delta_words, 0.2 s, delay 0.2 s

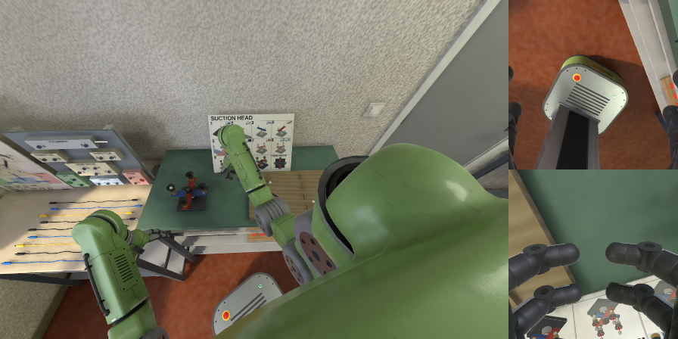R -83 651 466, -1 100 0, -95 -1 30, 19, tips 19 -17 131, 18 17 131, -18 18 131, -18 -17 131. L -387 676 145, 0 100 0, 44 0 90, 126, tips 18 74 147, 18 -74 147, -18 -74 147, -18 74 147. Base. Head -35 52. Camera 746, 0 79 62, 100 0 0

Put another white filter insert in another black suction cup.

R right 67 down 30 away 13 ccw 5 tipright 1 close 1i500500500m500500500r500500500 L right 0 B500500500
